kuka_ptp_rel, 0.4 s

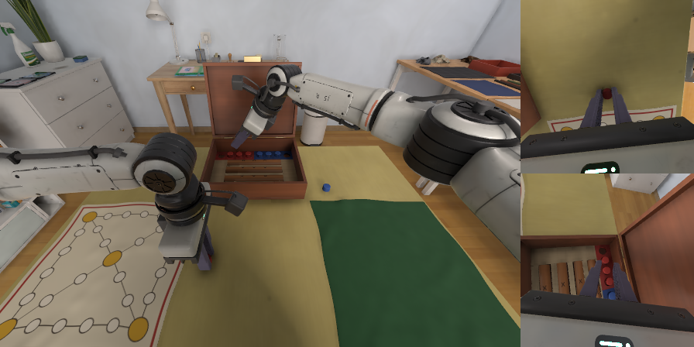R joints 93 4 -93 47 -79 54 -36, 688 71 94, 37 48 -80, 92 -30 25, 26. L joints 87 37 -87 124 88 -92 -3, 345 115 18, 0 0 -100, -100 -1 0, 20. Torso joints 215. Base. Head 0 42. Camera 154 0 431, 74 0 -67, 0 -100 0

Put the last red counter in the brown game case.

R: PTP_REL {A1 4.88, A2 7.31, A3 -0.09, A4 8.36, A5 1.72, A6 10.13, A7 -0.56}
R: GRIP(36.2)
L: PTP_REL {A1 1.10, A2 -0.11, A3 1.08, A4 -0.54, A5 1.67, A6 -0.96, A7 -0.40}
L: GRIP(0.2)
